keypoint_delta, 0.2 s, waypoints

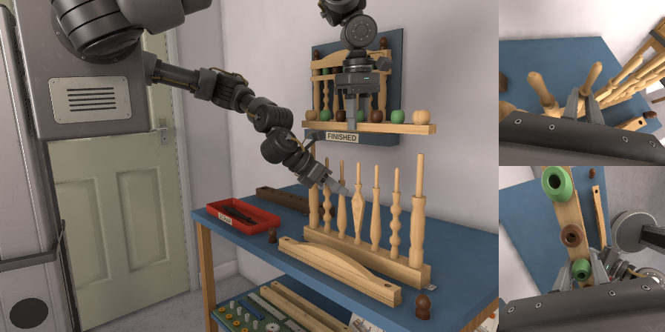R 258 81 832, 0 100 0, -82 0 -58, 30. L 230 256 874, 78 62 10, 12 0 -99, 13. Base. Camera 433, -1 20 98, 100 5 0

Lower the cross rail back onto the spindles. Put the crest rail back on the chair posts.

R503500501475501482524501517 L501509502498501512501501486 B500500500
